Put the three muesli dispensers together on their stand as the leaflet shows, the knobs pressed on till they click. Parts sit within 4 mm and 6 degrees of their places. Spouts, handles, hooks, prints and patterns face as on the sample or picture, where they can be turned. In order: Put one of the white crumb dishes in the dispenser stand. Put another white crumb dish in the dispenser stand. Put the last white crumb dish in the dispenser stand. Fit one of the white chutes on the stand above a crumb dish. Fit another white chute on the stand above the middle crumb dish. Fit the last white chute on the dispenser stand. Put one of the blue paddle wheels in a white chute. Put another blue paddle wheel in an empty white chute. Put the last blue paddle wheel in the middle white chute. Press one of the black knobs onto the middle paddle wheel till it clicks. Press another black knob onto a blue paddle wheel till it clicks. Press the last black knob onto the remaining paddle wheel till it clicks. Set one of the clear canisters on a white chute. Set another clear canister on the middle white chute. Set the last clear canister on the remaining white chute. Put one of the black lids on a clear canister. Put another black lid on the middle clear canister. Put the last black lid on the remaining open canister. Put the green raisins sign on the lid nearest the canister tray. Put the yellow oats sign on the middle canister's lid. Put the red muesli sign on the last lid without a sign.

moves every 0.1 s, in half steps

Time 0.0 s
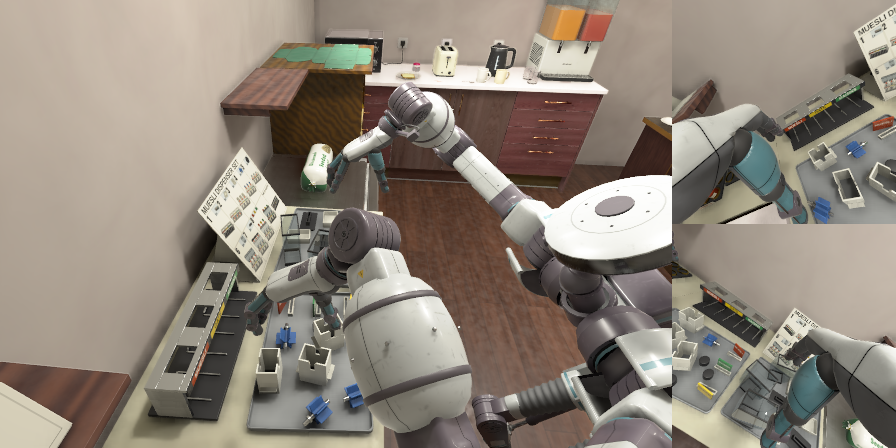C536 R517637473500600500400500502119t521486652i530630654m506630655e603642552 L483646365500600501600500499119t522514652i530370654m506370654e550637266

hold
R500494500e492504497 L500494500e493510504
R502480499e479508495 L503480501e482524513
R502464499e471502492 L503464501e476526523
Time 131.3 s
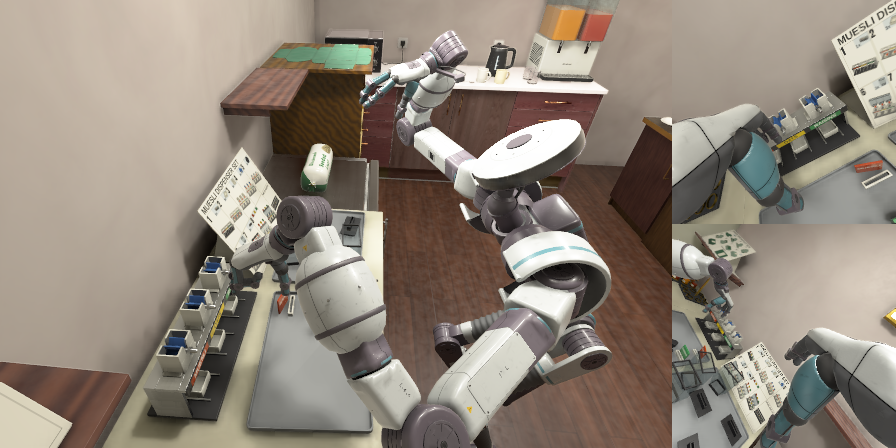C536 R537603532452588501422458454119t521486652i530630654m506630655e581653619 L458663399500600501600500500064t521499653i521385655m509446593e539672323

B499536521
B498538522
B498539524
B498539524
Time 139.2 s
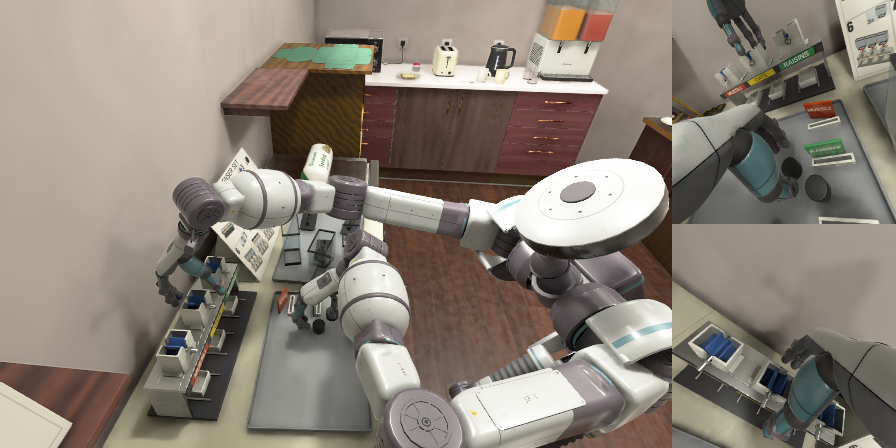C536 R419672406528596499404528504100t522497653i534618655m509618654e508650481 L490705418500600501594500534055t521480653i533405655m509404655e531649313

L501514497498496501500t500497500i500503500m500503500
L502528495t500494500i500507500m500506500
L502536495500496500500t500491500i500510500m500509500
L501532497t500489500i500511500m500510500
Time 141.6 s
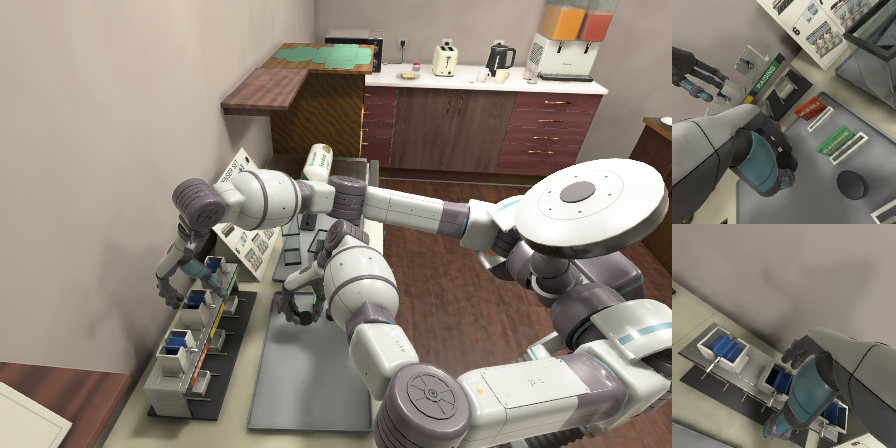C536 R420671404529596498404529505100t522497653i534618655m509618654e508649480 L481700415503595469599494491025t521466653i534419655m509421654e532638316

L479490497479532495500t505472491i497516495m499511496
L477490498479530495500t505471490i497517494
L479490497479530495500t505470490m500512496
L480488496479532497500t505469489i497518494m500512495
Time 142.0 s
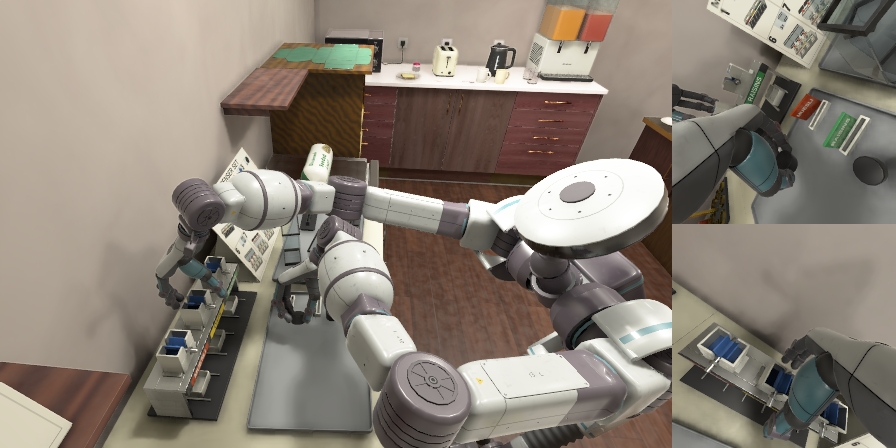C536 R420671404529596498404529505100t522497653i534618655m509618654e508649479 L476698413498589454595487471025t521466653i534419654m509421654e532635319

L482488496479532502500t505467488i497519494m500513494e504478507
L482490496479532504500e504474509
R500500500 L482490496479532504500m499513495
L482490496479532504500
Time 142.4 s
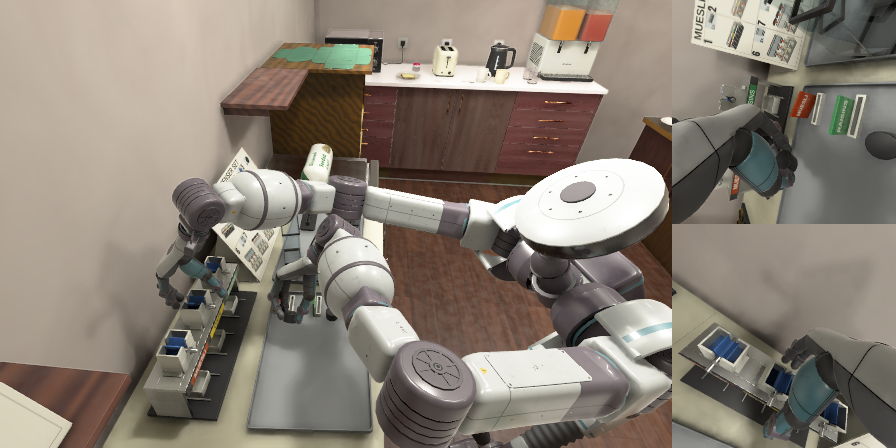C536 R420671404529596498404529505100t522497653i534618655m509618654e508649479 L472695412485581443586483452025t521465653i534419655m509421654e533631320

L482490496480532505500
L482490496480532505500
L483490493479532506500t505469489m500512495
L483490493480532510500e509480491
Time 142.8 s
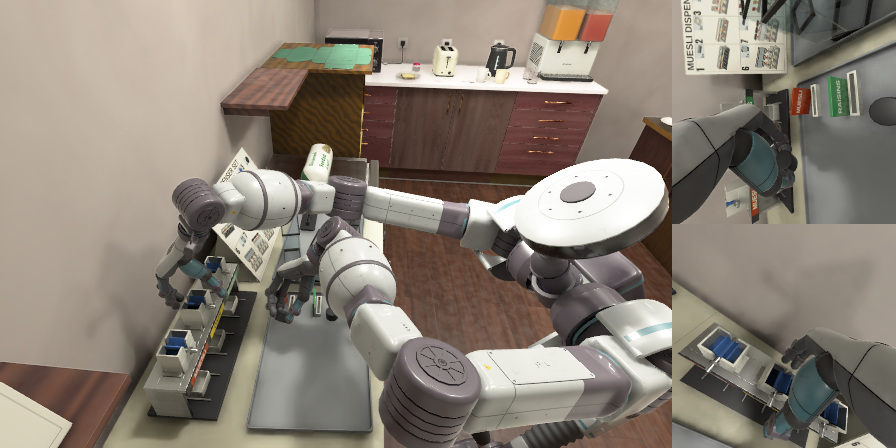C536 R420671404529596498404529505100t522497653i534618655m509618654e508649479 L467692410468570437574477437025t521465653i534419655m509421654e534628320

L483490493485532514500e512480480
L483490493488532517500
L485494492488532517500t505470490i497518495
L483492493488532520500
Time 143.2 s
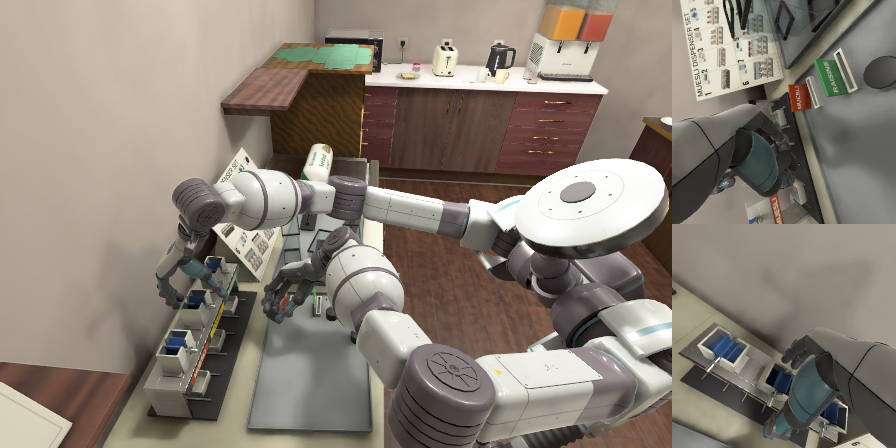C536 R420671403529596498404529505100t522497653i534618655m509618654e508649480 L463690409445559440561479423025t522465653i534418655m509421654e536625315

L482492491488532520500
L485492492487532518500t504471490m499511496
L481492489487532518500t504472491e516494465
L482494491487532518500t504473491i498518494m500510496
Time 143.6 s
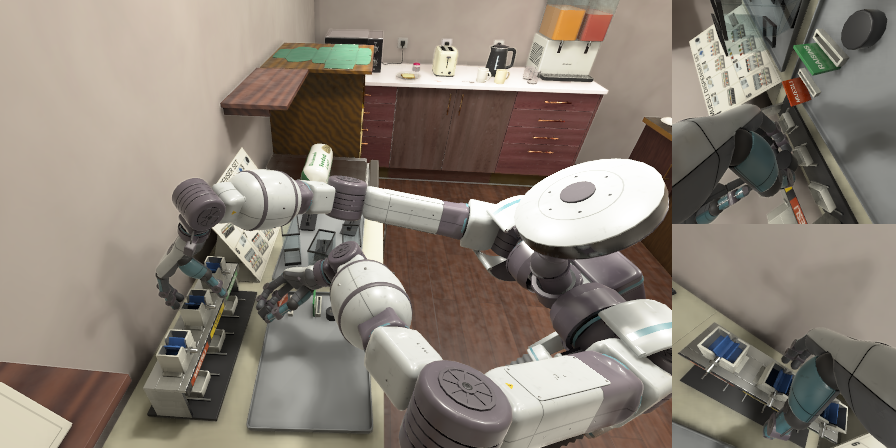C536 R420671404529596498404529505100t522497653i534618655m509618654e508649480 L458688408426544450545478413025t522465653i534418655m508421654e539624308

L481492489487532518500m500510496
L484494490488532517500
L480492488488532517500
L480492488487532518500
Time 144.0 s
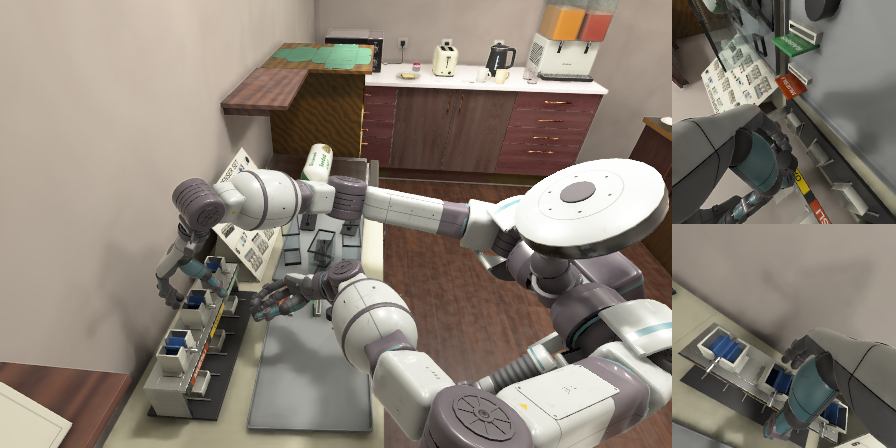C536 R420671404529596498404529505100t522497653i534618655m509618654e508649480 L454685406411530465527474408025t522466653i535419655m509421654e542626300

L480492488487532518500e520502461
L479492488489532519500
L479492488490534521500
L478494487493534521500
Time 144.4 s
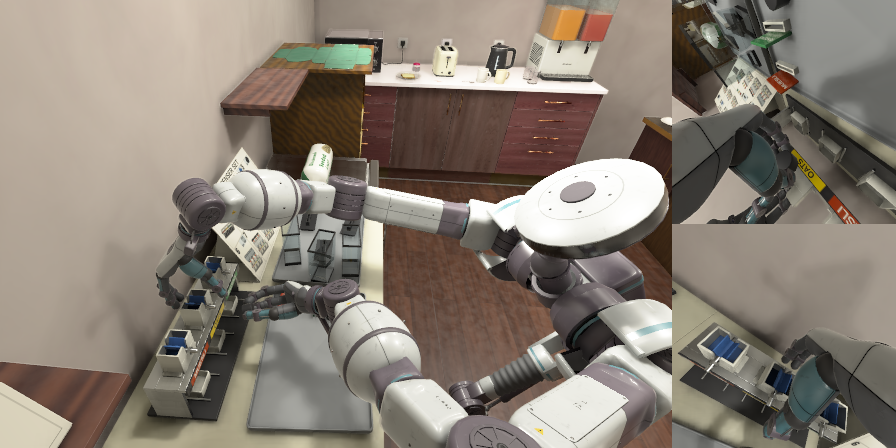C536 R420671404529596498404529505100t522497653i534618655m509618654e508650480 L449683405402515485509468406025t522466653i535419655m509421654e546628291

L476492488495532521500
L470490488496532520500
L464490491499530521500
L456496493500520513500
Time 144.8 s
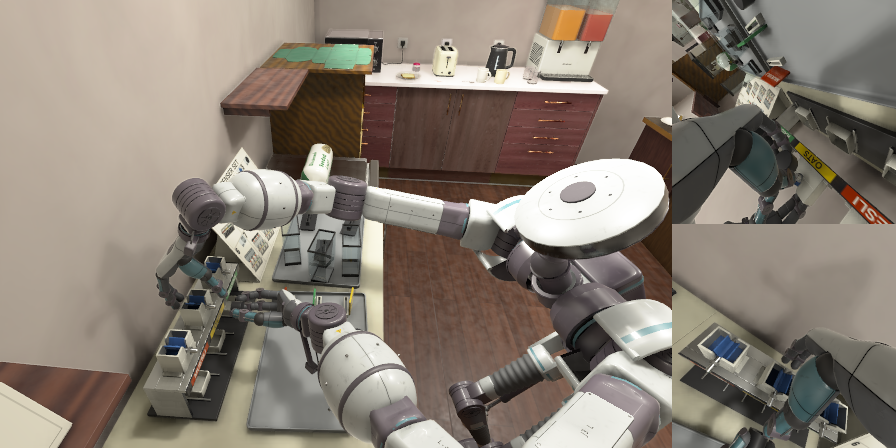C536 R420671404529596498404529505100t522497653i534618655m509618654e508649479 L443681404400501506494466406025t522466653i535419655m509421654e550637282

L456500497499510507500
L470496504
L490502503
hold
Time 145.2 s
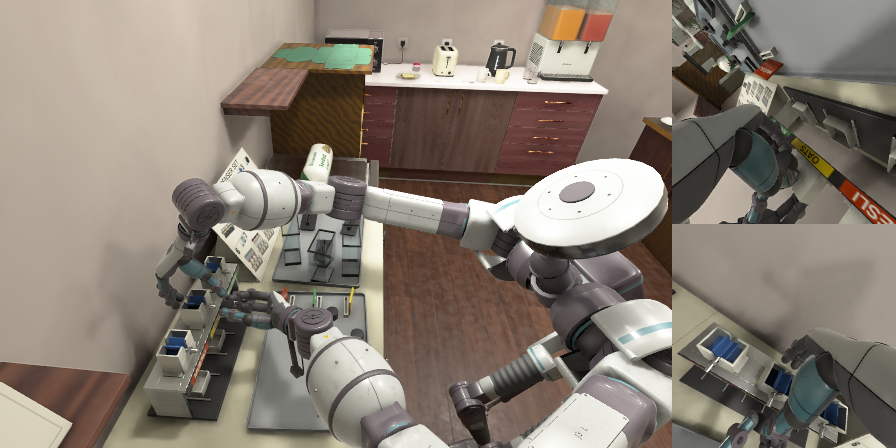C536 R420671404529596498404529505100t522497653i534618655m509618654e508649480 L437681404400499508492466406025t522466653i535419655m509421654e548641283

hold
hold
hold
hold
hold
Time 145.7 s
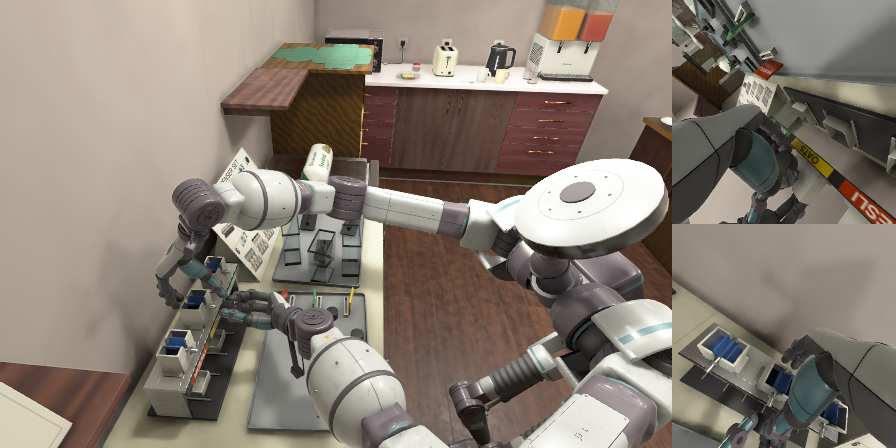C536 R420671404529596498404529505100t522497653i534618655m509618654e508649479 L438681404400499508492466406025t522466653i535419655m509421654e548641283

R504500500 L491494500500496500500
R510500497 L483488497499490498500
R513500498 L479488499499490498500
R512500501 L480494501
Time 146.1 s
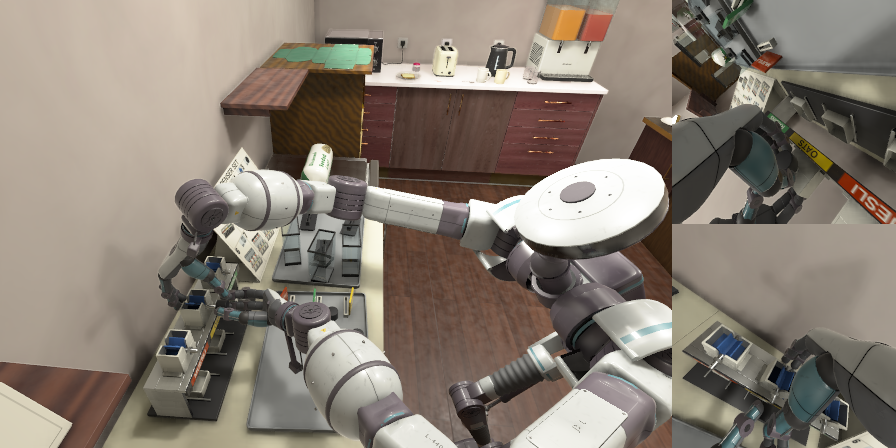C536 R422671403529596498404529505100t522497653i534618655m509618654e508650480 L434679403400500503497465406025t522466653i535419655m509421654e547638285

L479498499500498500500
R502500499 L482500500
L489500501
Le500488504
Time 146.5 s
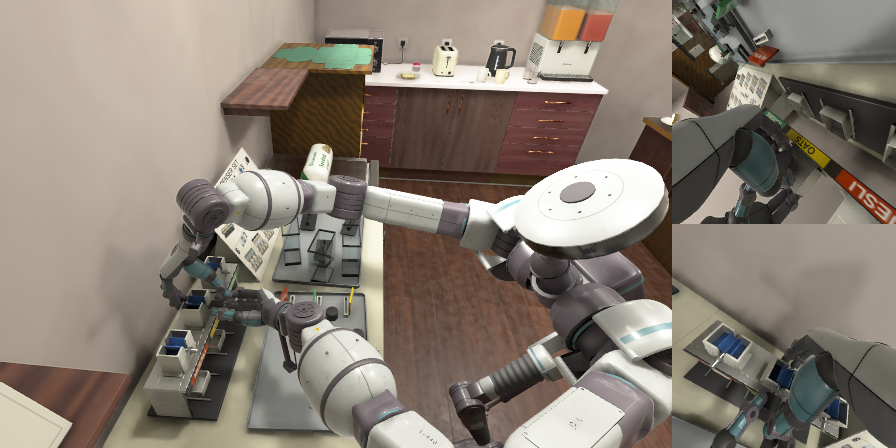C536 R422671403529596498404529505100t522497653i534618655m509618654e508650481 L431679403400500503497465406025t522466653i535419655m509421654e546638287

hold
hold
L498502501
R502500499 L491500500t506461485i496524492m499515494
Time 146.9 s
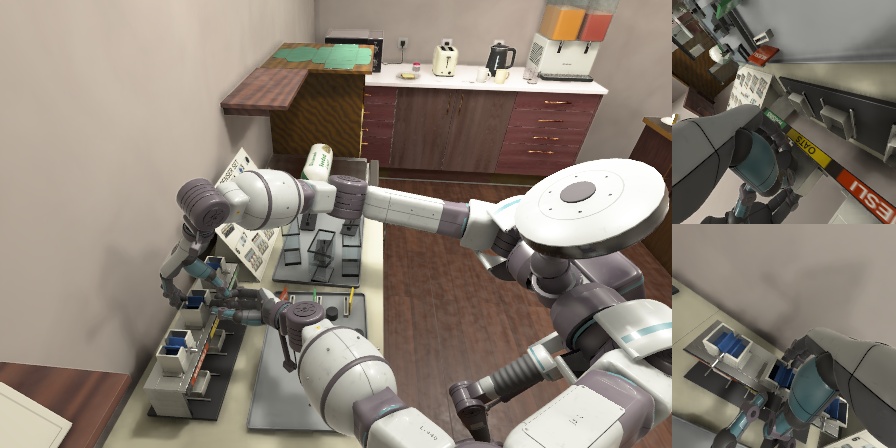C536 R422671403529596498404529505100t522497653i534618655m509618654e508650481 L431679403400500503497465406025t522466653i535419655m509421654e546637288

R504500500 L483500502t506458483i496525491m499516493
R509500500 L480500501t506456482i495527490m499518493
R511500499 L478502500
R511502499 L471502501t507456481
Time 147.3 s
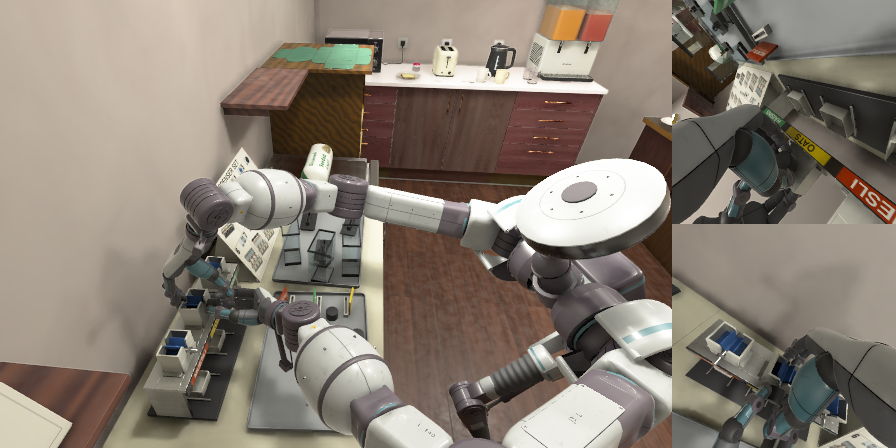C536 R424671403528596498404528505106t522497653i534623654m509623654e508650482 L429678403400500503497465406025t521466653i533420654m509422653e545637289

R510504497i500495501 L469504500t506455481i497524491m499519491
R508504498501500497500i500492501m500492501 L469504500i498524492
Ri499489502m500489501 L469506500
R505504497i499486502m500486501
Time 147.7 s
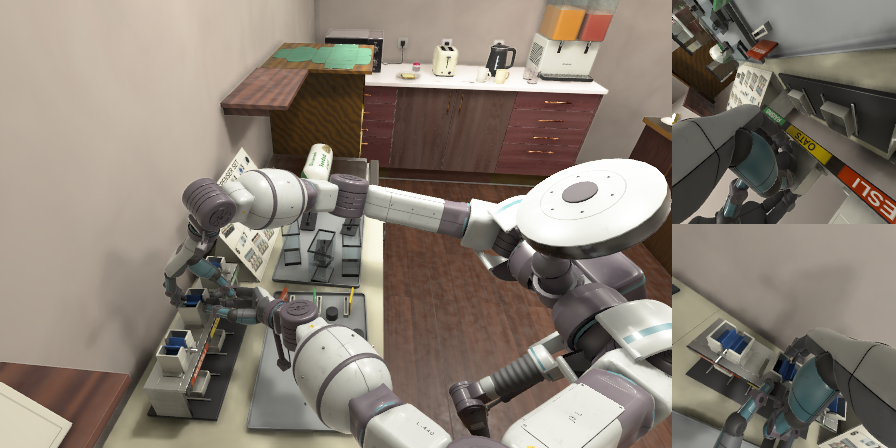C536 R425671403528596498404528505109t522498653i534627653m509627654e509650483 L428678404400500504496466406024t520467653i535423654m508423652e545637289

Ri499484503m500484501
Ri499483503m500483501
Ri499481503m500481501 L470506497
Ri499480503m500480501
Ri499479503m500479501 L468506498
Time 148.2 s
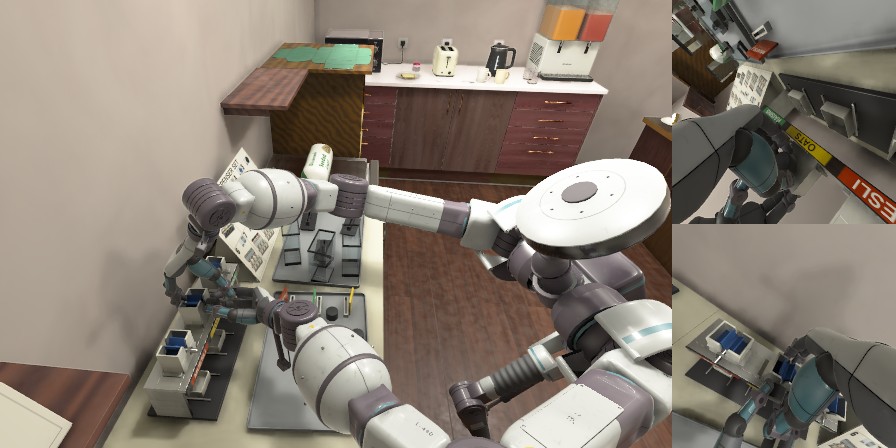C536 R425671403527596498404528506107t522498653i534625653m509625654e509650483 L428678404400500504496466406024t519468653i535423654m508424652e545637289

Ri499478503m500478500 L465506497
Ri499478503m500478500
Ri498477502m500477499
Ri498476502m499477499
R509504496i498476502m499476499
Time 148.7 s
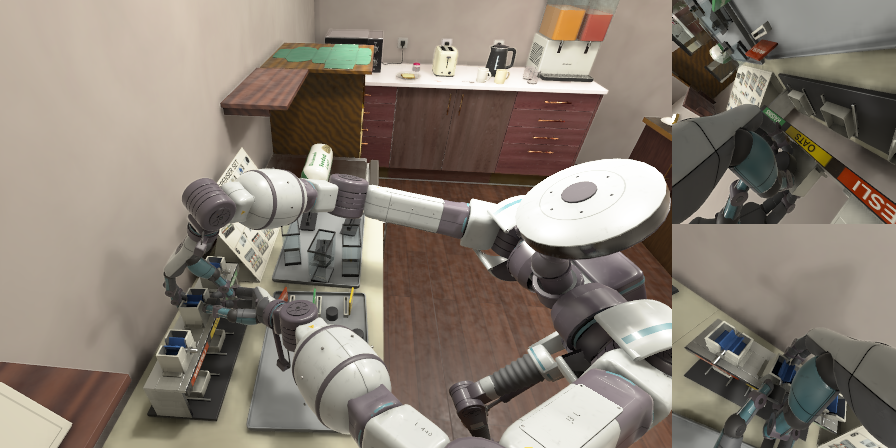C536 R424671404527596498404527506105t522497653i534622654m510623654e509650483 L428678404400500504496466406024t519468653i535424654m508424652e545637289

Ri498476502m499476499
Ri498476502
R509504496m500477499 L469500496
R504504496 L482498496
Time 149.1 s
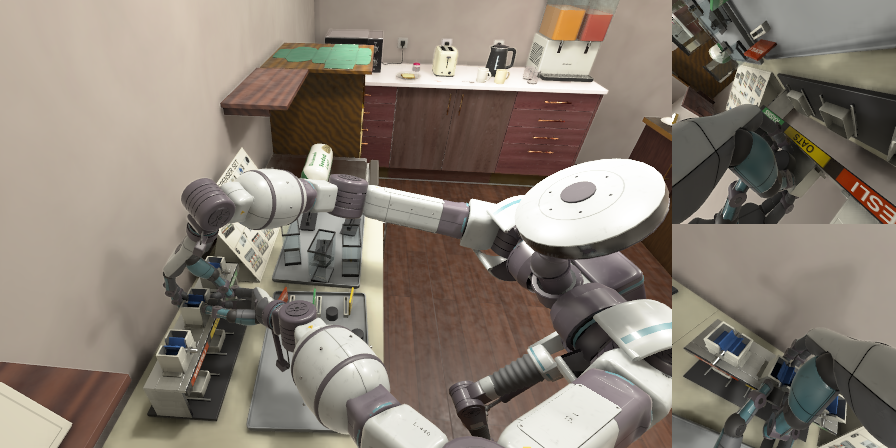C536 R424671404527596498404527506100t522497653i534618655m509618655e509650483 L428679404400500504496466406024t519468653i535424654m508425651e545637290

R496504497m500479498 L493498495
R492504497m500482498 L504498494
R492502497i499486501 L509498496
R493500499i499493500m500494499 L509496496
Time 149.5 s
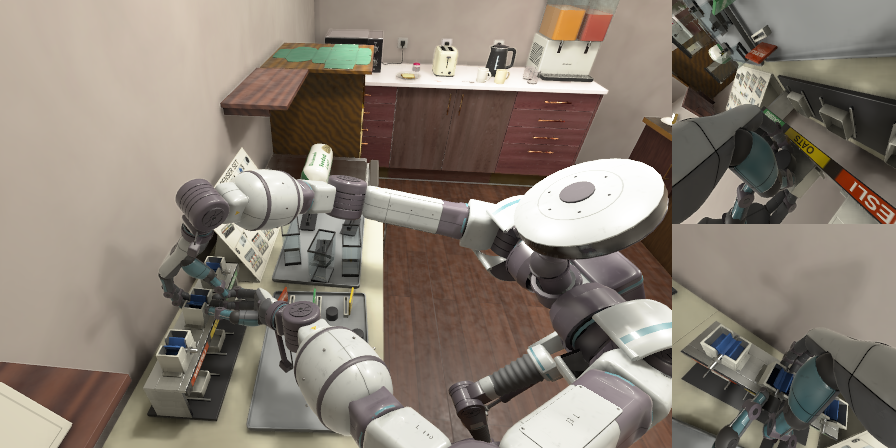C536 R421671403528596498404528505085t522497653i533603656m509603654e508650481 L430679404400500503497465406024t520467653i536422655m508424652e545637288

R492500502i500499500m500501500 L505498497
Ri500504500m500506501 L497498499
Ri500508500m500513502 L493500499
Ri500510500m500514501 L494500501
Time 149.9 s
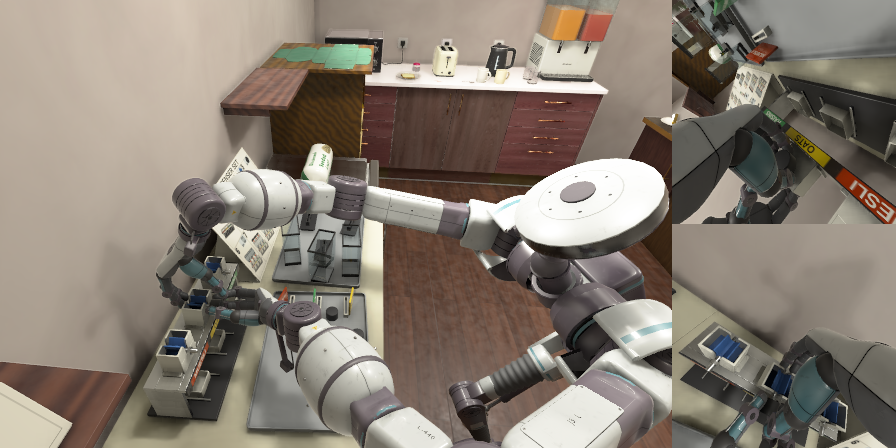C536 R420671404529596498405529505088t522498653i533605656m509607654e508649479 L430679403400500503497465406024t520467653i536422655m508423652e546637288

Ri500511499m500511500
Ri501509499
Ri501506499
Rm500501500
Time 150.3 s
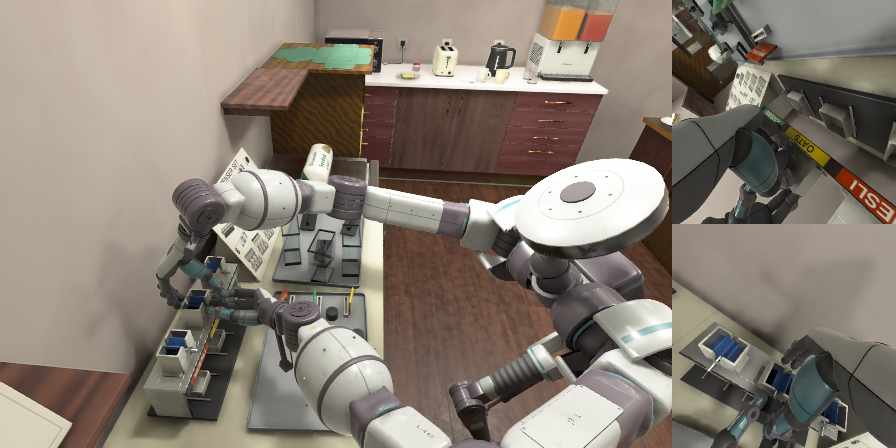C536 R420671403529596498405529505099t522497653i533616655m509618654e508649479 L429679403400500503497465406024t520467653i536422655m508423652e545637288

Ri500502499
hold
Ri500501500
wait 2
L500500500492498502500
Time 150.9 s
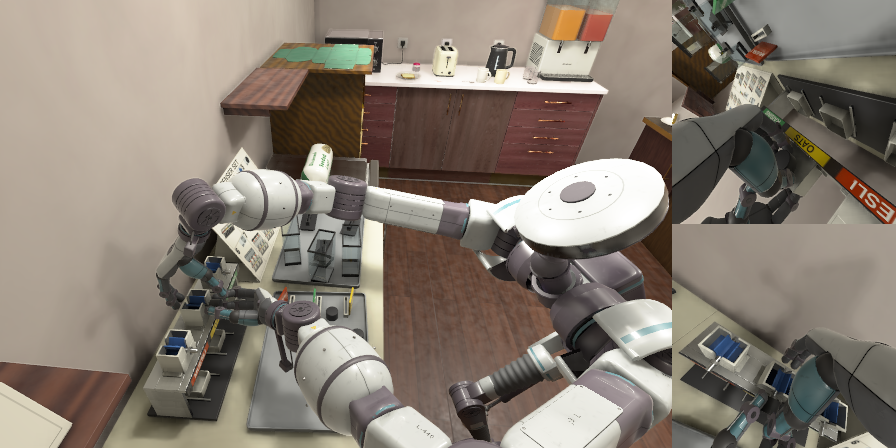C536 R420671403529596498405529505101t522497653i534619655m509618654e508649479 L429679403400500503497465406024t520467653i536422655m508423652e545637288

L499500498485498501500
L498500501480500501500
L498500501482500500500
L500500500489498501500
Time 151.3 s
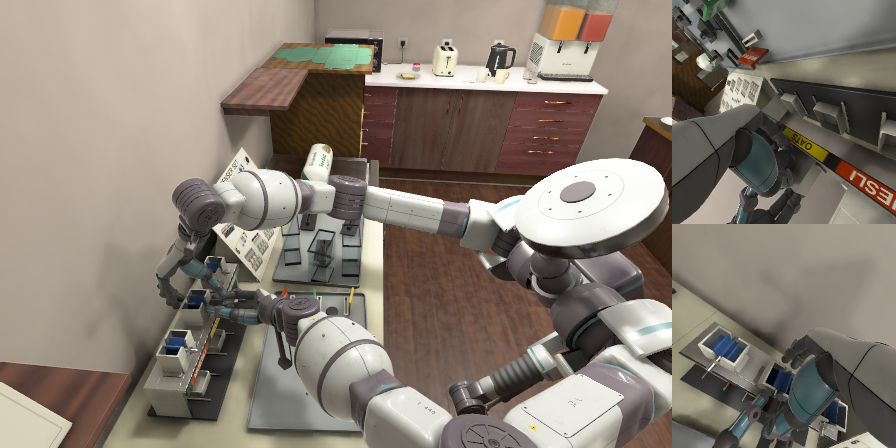C536 R420671404529596498405529505101t522497653i534618655m509618654e508649479 L429679404400499503498454411024t520467653i536422655m508423652e545628293

hold
hold
L499498498
R500500500
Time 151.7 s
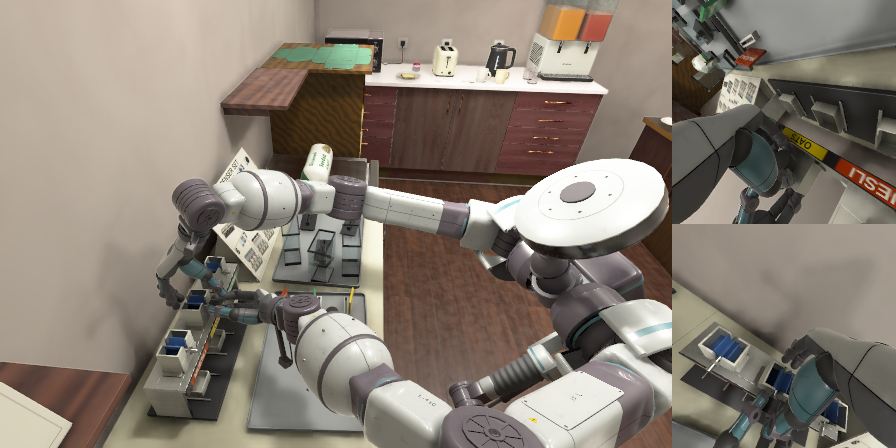C536 R420671403529596498405529505101t522497653i534618655m509618654e508649479 L429679403400499502498453412024t520467653i536422655m508423652e545626294

hold
Lt506455481m499519491
R500488500 Lt502476493i497511496m500510496
R500468500 Lt501500500i500501500m500501500
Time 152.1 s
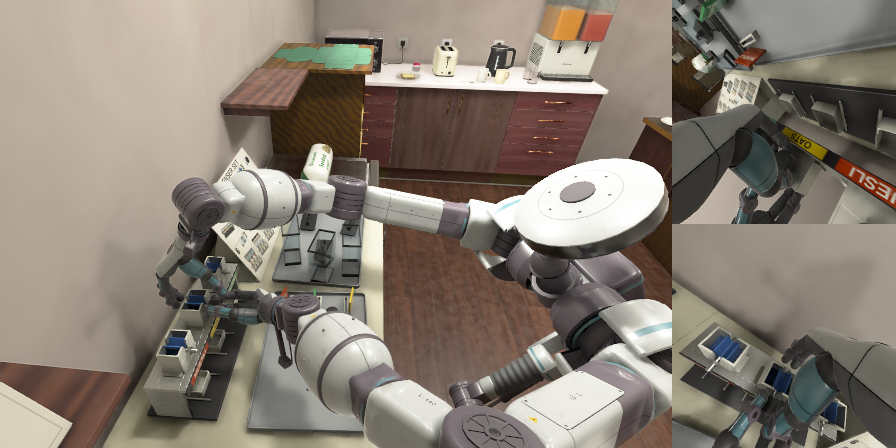C536 R420670404529596498405529505101t522497653i534618655m509618654e508649479 L429679403400499502498453412025t520467653i536422655m508423653e546626294

R500450487 Lt500501500i500499500m500499500
R498444465
R494456434 Lt500499500i500499500m500499500
R491480406501500502500 Lt500500499i500499500m500499500
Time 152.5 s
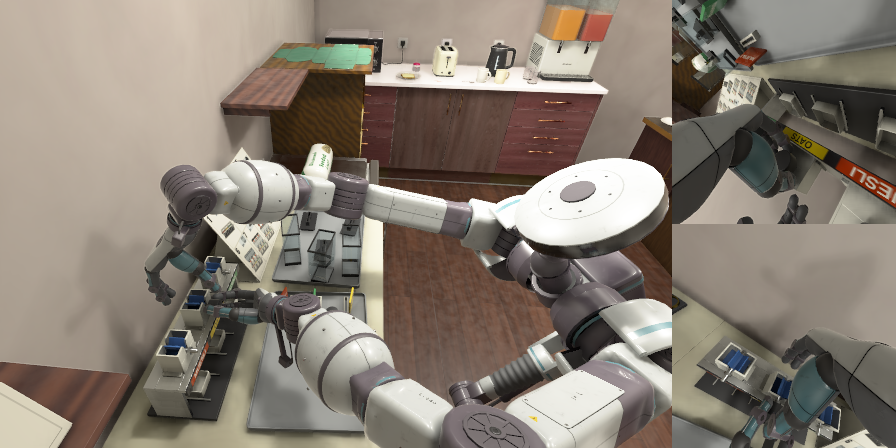C536 R420660395530596498405530505101t522497653i534618655m509618654e508642470 L429678403400499502499453412029t521470654i536420655m508422653e546626294

R489498389 Lt500504499i500495499m500495500
R489502385 Lt500506499i499490499m500489501
R492514408 L513500500t500508500i498487499m501484501
R496538448 L535500498t501508500i498488500m501486501
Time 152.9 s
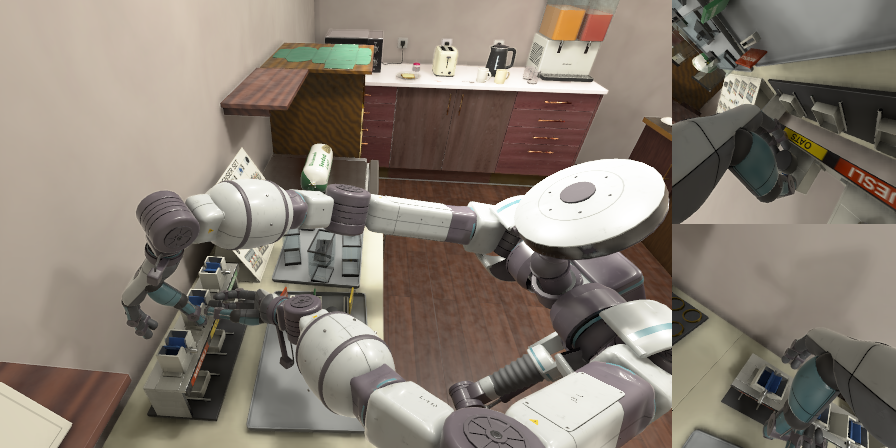C536 R418662373529596499405529505101t522497653i534618655m509618654e508638449 L431679403400499502499453412047t521476653i535408654m509409654e546626293

R499554485 L558502500500500496500
R498552501 L573504503500496487500m500498500
R499536503 L576506504503492479500i499500500
L572508504503488470500
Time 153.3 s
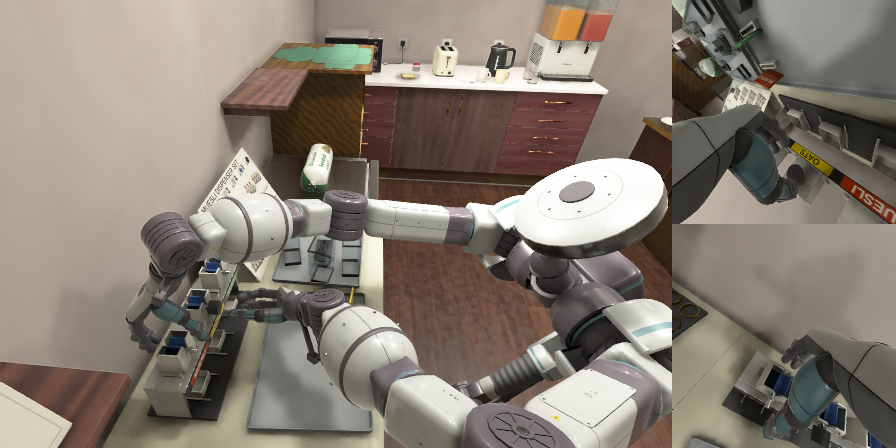C536 R417671373529596498404529505101t522497653i534618655m509618654e507644450 L445680403400509499497455411056t522480653i534404654m509404654e550619291

R502504499 L564512503504486464500e521426528
L562510507505484462500e517444521
Re498510501 L559514506504484460500e513466512
L559512506504486460500t500499500e510478506
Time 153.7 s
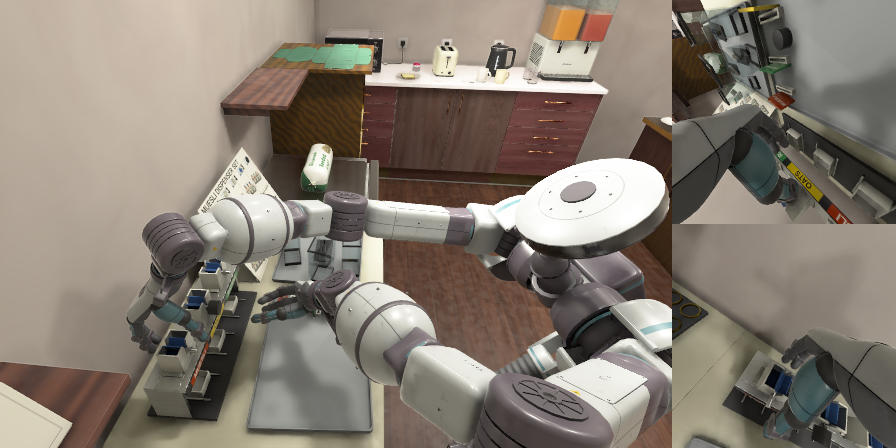C536 R418671373529596498404529505101t522497653i534618655m509618654e506645450 L458684404407535490495459409056t522480653i533404654m509404654e554608294

L559514506505486462500e504494500
L559512506505486462500e496514493
L559514506504486462500e489532487
L557512507504486462500e487538487
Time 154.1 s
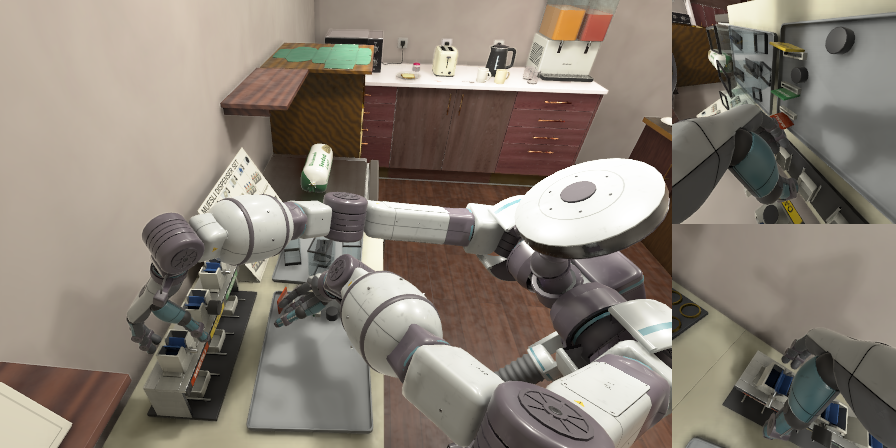C536 R418671373529596498404529505101t522497653i534618655m509618654e506645450 L471687405420558483493464407055t522480653i533404654m509404654e554610292

L556514505505486462500e490526494
L555514506510486462500e497512495
L556514505513486464500
L558516504513484464500
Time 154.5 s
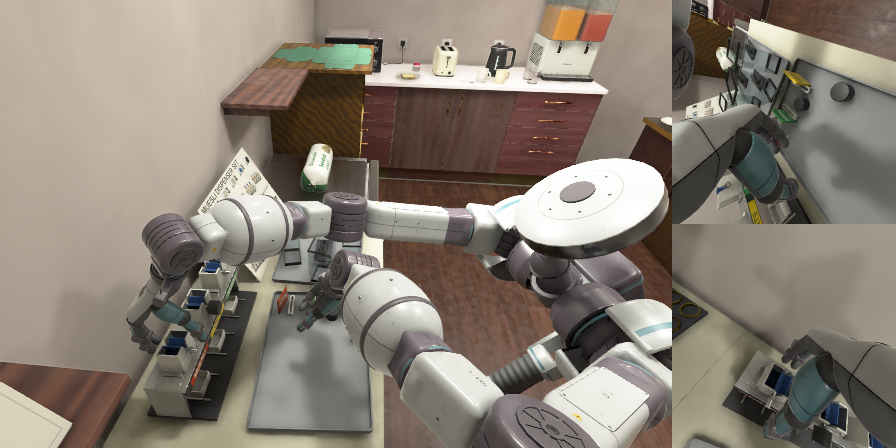C536 R418671373529596498404529505101t522497653i534618655m509618654e506645450 L484691406440578481494472404055t522480653i533404654m509404654e553614290

L557516503516484465500
L555516503516486465500e504520480
R500500500 L555518502516486465500
L554518504516486465500
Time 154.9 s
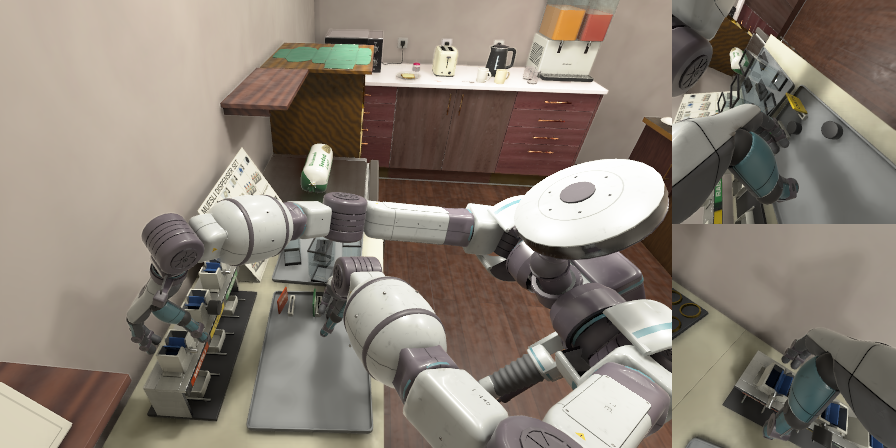C536 R418671373529596498404529505101t522497653i534618655m509618654e506645450 L497695407462592486499484401055t522480653i533404654m509404654e553619287

L555518502516486465500
L556518501516486465500e505530475
L555518502517486467500
L555520502517486467500
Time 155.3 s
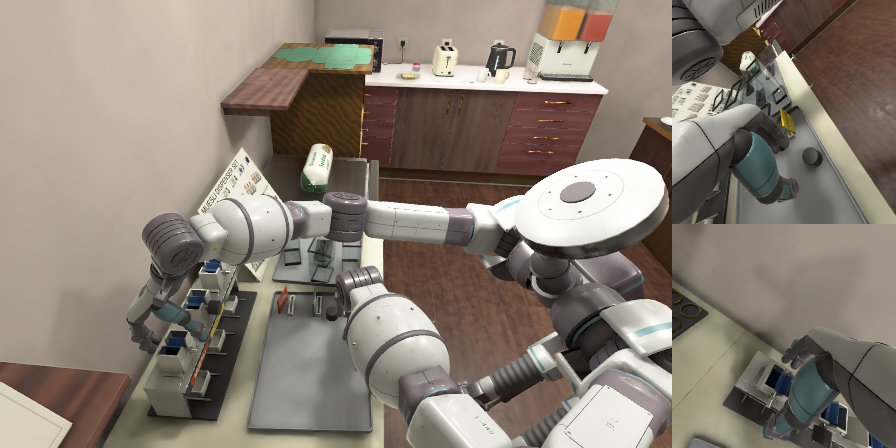C536 R418671373529596498404529505101t522497653i534618655m509618654e506645450 L509699408486599495506496400055t522480653i533404654m509404654e554625281

L546526502512488471500
L531534500508492480500
L516530501505496488500
hold
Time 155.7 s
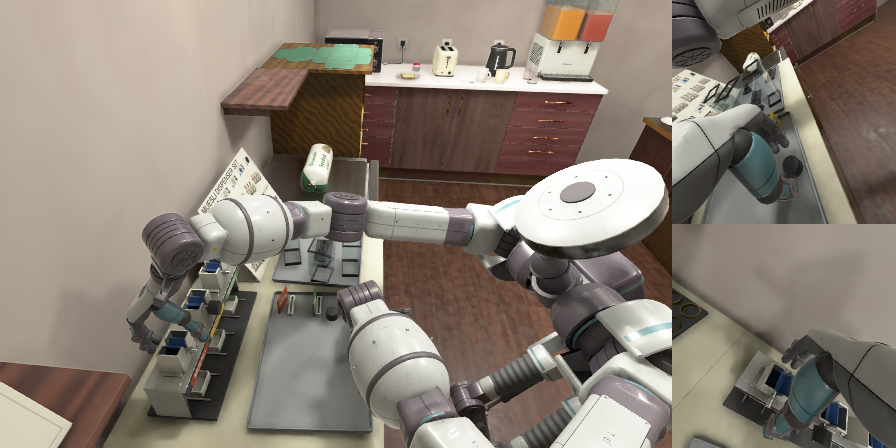C536 R418671373529596498404529505101t522497653i534618655m509618654e506645450 L516705409499600500511500401055t522480653i533404654m509404654e555633278

hold
L500500500
hold
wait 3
L497514504t500497500i500503500m500503500e495500507
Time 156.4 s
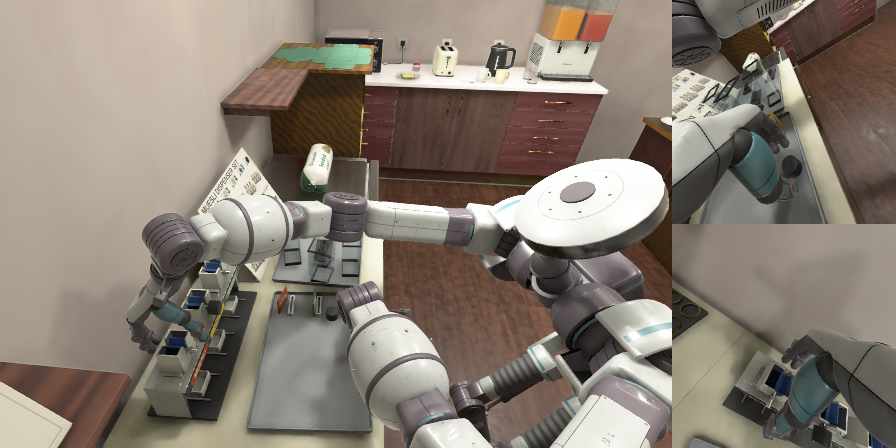C536 R418671373529596498404529505101t522497653i534618655m509618654e506645450 L516705409499600500511500401055t522480653i533404654m509404654e555633278

L495530507t500494500i500506500m500506500e490510507
L496538506502500499500t500491500i500509500m500509500e491516504
L497536504t500489500i500511500m500511500e493516504
L500522500t500491500i500511500m500511500
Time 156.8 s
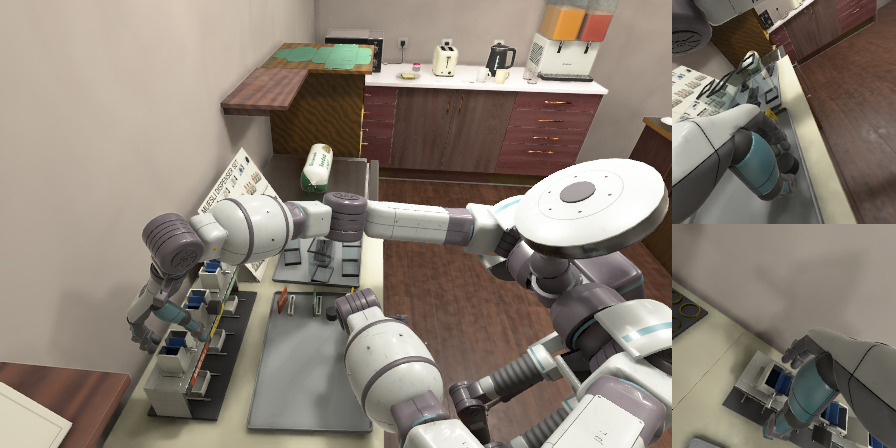C536 R418671373529596498404529505101t522497653i534618655m509618654e506645450 L515712410500600501511501401038t522471653i533413654m509413654e553636279

L500508500t500491500i500509500m500505500
Lt500501500i500499500m500504500
Lt500495499i500503499m500502499
Lt502478494i498511497m499510497
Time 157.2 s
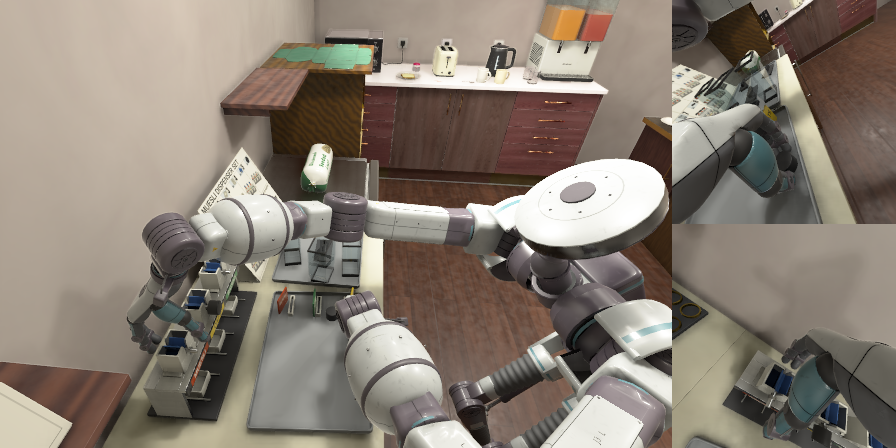C536 R418671373529596498404529505101t522497653i534618655m509618654e506645450 L515713410499600501511501401030t521468653i534417654m509419654e553636279

Lt504463487i498519494m499516493
Lt503471490i498516495m499513495
Lt503471490i498517495m500514495
L500496500
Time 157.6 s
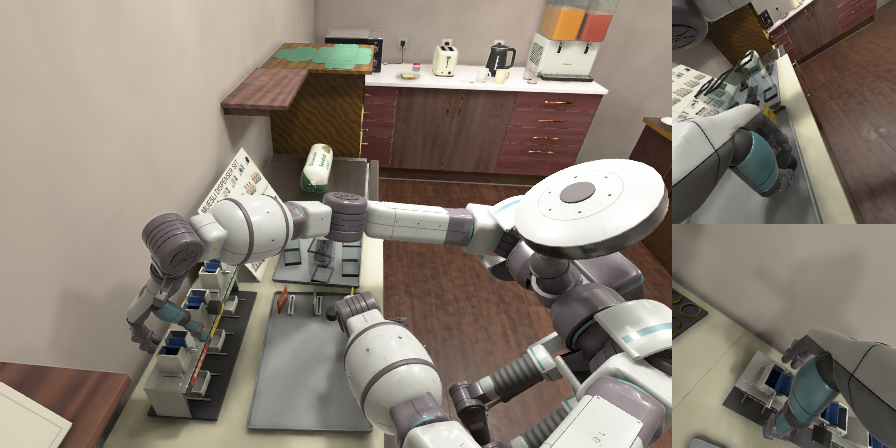C536 R418671373529596498404529505101t522497653i534618655m509618654e506645450 L515713410499600501511501401025t522465652i534418654m509420654e553636279

L499478498
L494460496497502504500
L479454488494504514500
L462458481490508525500e512462501
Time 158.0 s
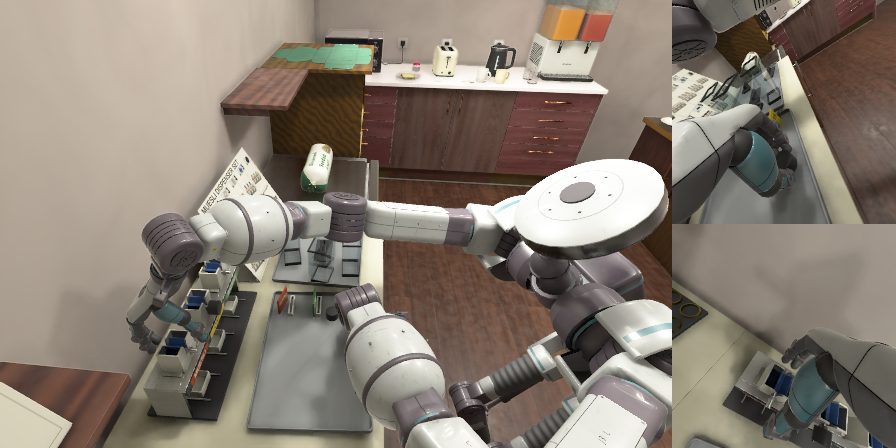C536 R418671373529596498404529505101t522497653i534618655m509618654e506645450 L513707409495600499510500400025t522465653i534418654m509420654e554633279

L450466476489510532500e513462500
L446476473488512535500e514466497
L445482471488512535500t504470490i497518495m499515494e513474498
L445482471488512535500t503472490i497517495m499514494e513476496
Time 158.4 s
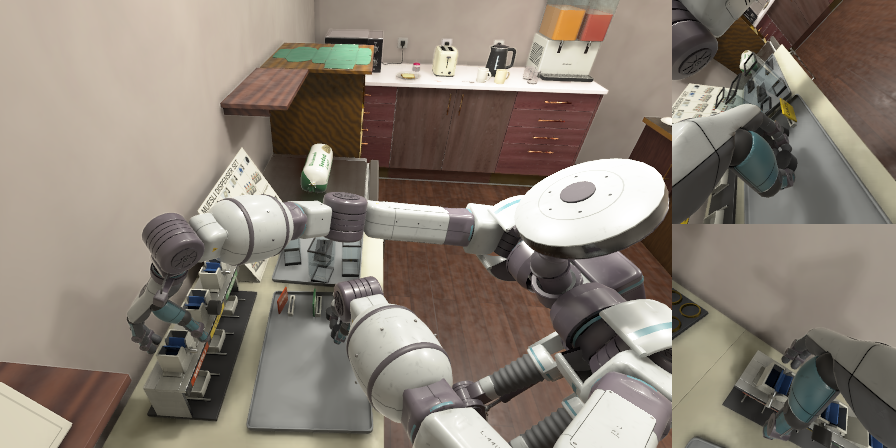C536 R418671373529596498404529505101t522497653i534618655m509618654e506645450 L501701403472596493503493400025t522465653i534418654m509420654e557626278

L446482473488512535500t503472491
L448482472488512535500t504469489i497518494m499515494
L447482471489510537500t504465487i497520493m499517493
L445482471488510538500t504466487m499516493e514482493
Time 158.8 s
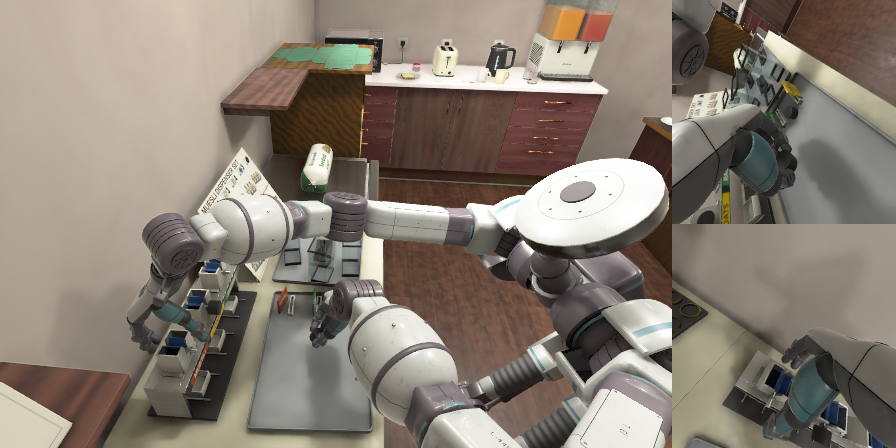C536 R418671373529596498404529505101t522497653i534618655m509618654e506645450 L489696397448585488497485401025t522465653i534419654m509421654e559624276

L445482471487512536500t503472491i498517495m499513495e513484494
L445482471488512535500t504469489i498518494m499515494e513494489
L446484469494510537500e513510482
L445484467496512538500t503473491i497516495m499512495
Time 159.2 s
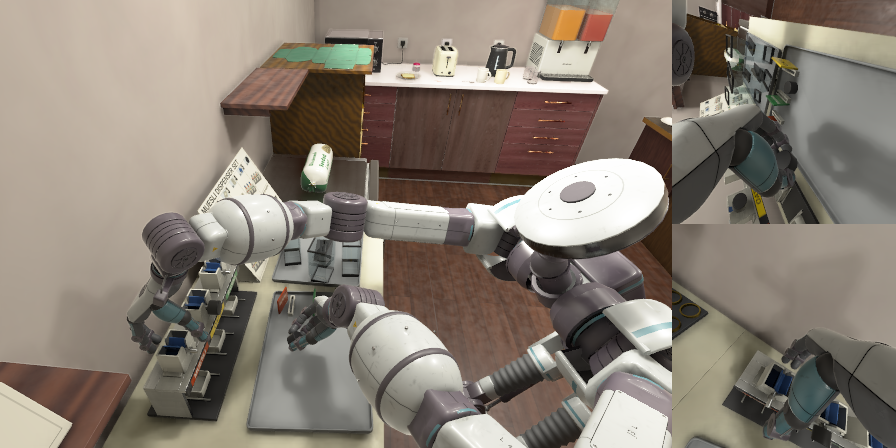C536 R418671373529596498404529505101t522497653i534618655m509618654e506645450 L478692391430570487495477403025t522465653i534419654m509421654e562623274

L445482467496512538500t503470490i497517495m499514495
L444484468496512538500t504468488i497518494m499515494
L444484468498512537500t504466488i497519494
L444484468498512537500t504467488
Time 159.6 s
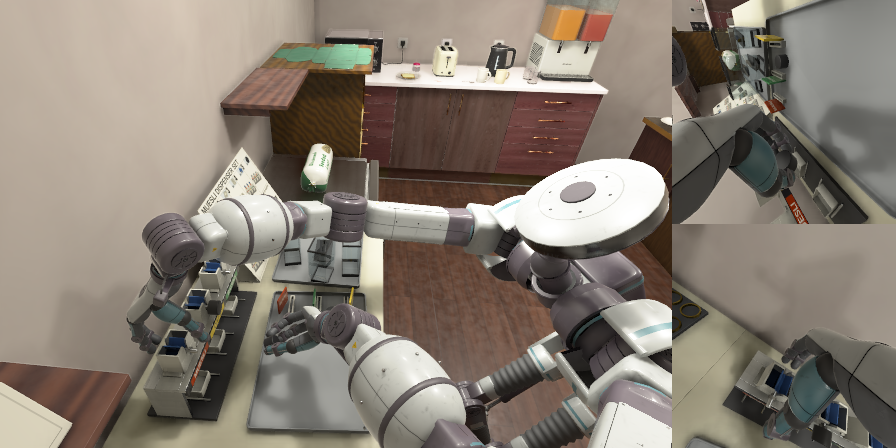C536 R418671373529596498404529505101t522497653i534618655m509618654e506645450 L464687384412546493493472404025t522465653i534419654m508421654e565630268

L443484466496512538500
L443484466497512539500
L443482466499512538500
L441484467498512537500
